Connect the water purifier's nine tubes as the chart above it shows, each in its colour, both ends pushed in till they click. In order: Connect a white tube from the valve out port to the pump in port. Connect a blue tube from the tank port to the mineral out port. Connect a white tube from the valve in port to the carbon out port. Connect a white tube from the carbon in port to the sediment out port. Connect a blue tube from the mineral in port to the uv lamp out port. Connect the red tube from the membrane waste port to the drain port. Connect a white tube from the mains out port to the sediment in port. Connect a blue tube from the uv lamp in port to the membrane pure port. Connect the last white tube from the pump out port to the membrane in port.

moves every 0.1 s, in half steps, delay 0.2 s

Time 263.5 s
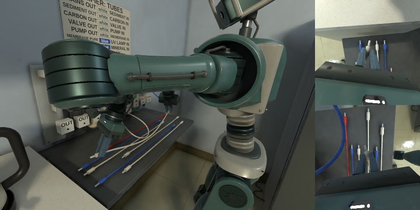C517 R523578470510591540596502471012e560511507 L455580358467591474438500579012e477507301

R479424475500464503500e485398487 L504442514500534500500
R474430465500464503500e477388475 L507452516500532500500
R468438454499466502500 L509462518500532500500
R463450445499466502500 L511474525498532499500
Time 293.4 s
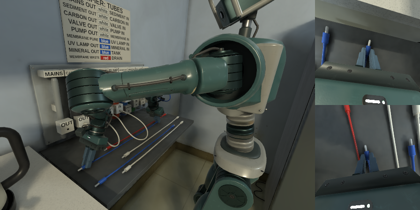C517 R505604484521591537586500449012e550520499 L435605371477591465416500554012e467518327

R532462480500498500500 L532476480500502500500
R550464469 L551480467502502501500
R565468460500496500500 L568484460502504501500
R570470457500494500500 L575484461503506500500
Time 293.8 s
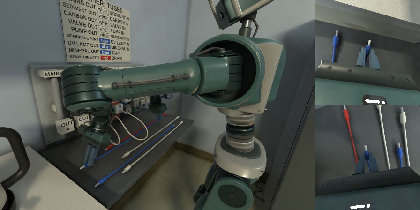C517 R511597481520591537587501450012e552515502 L440600368477591465416499555012e468516322

R561468465500488497500 L566474475507512501500
R541462477500482497500 L547462490512516502500
R520454488500476500500 L531450510513522503500
R505448497500470500500 L519440524516528503500
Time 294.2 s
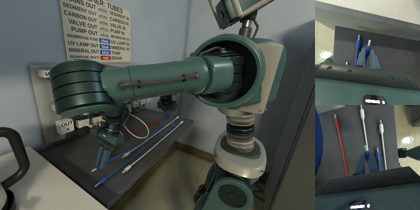C517 R524590473518591538590501456012e557511506 L455595361473592471420496560012e473514309

R500446503501468498500 L514436530517530504500
R497446503501468498500 L513434532520530504500
R496446502498468499500 L511434530520528504500
R497444503498468499500 L511434533520528504500
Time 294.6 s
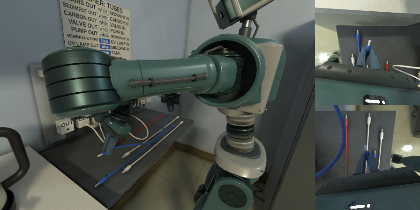C517 R526578472509590542597501478012e560504508 L459582366466593489435485574012e478509300

R500450503500470500500 L516440543517528504500
R499458504500472500500e523466507 L521448552517528504500e500482497
R499468507500472500500 L526462569517528504500
R502478507500474500500 L530474583516526503500
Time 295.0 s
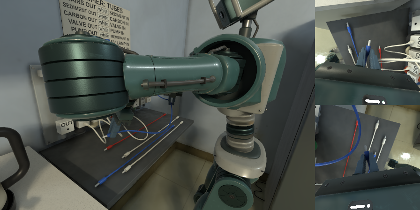C517 R526567473499591542600500501012e565496510 L462568374463592510453472584012e483506293

R502486507500474500500 L536482593516524503500
R501490508500474500500 L542486599516522503500
R502492510500476500500 L548490598515522504500
R502492507500476500500 L552490596515524504500e461494580
